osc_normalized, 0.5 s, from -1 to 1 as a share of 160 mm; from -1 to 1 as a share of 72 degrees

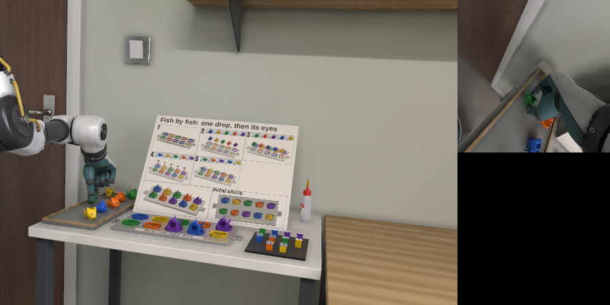R 372 -300 33, 0 1 -100, 100 10 0, 10, tips 15 28 124, 16 64 126, 6 44 65, -10 40 58, -21 40 52. Base. Camera -756 -734 336, 99 5 -13, 6 -100 6

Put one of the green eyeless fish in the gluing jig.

[-0.099, -0.297, 0.250, 0.024, 0.077, -0.244, 1.00, 0.000, 0.000, 0.000, 0.000, 0.000, 0.000, 0.000, 0.007, -0.009, 0.003, 0.017, -0.012, -0.005, 0.011, -0.011, 0.000, 0.000, 0.000]
